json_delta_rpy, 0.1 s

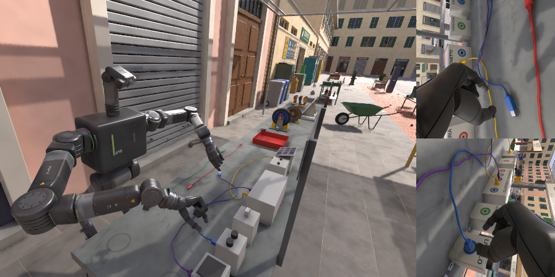R 610 -95 99, 74 1 -67, -2 100 0, 16, tips 15 25 124, 15 69 125, 7 44 74, -10 41 66, -21 39 60. L 439 338 69, 40 35 -85, -61 79 4, 19, tips 15 -23 124, 15 -71 125, 6 -43 74, -10 -40 66, -22 -39 60. Base. Camera 894 -563 653, -47 80 -38, 85 53 5

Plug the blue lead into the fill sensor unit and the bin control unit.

{"left": {"position": {"x": 0.5, "y": 0.5, "z": -1.1}, "rotation": {"roll": 0.8, "pitch": -0.5, "yaw": 5.2}}}
